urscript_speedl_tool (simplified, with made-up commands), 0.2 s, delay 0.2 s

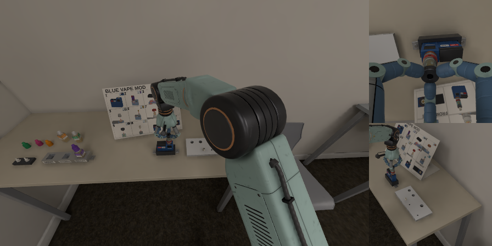R -80 514 450, 0 100 0, -85 0 52, 20, tips 0 -19 131, 15 9 132, -16 8 131. Camera 1498, 0 69 73, 100 0 0

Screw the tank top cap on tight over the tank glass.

speedl(in_tool([0.000, 0.000, 0.000, 0.00, 0.00, 2.06]), a=5)
rq_move(245)
set_thumb([0.000, 0.000, 0.000])
set_index([0.000, 0.000, 0.000])
set_middle([0.000, 0.000, 0.000])
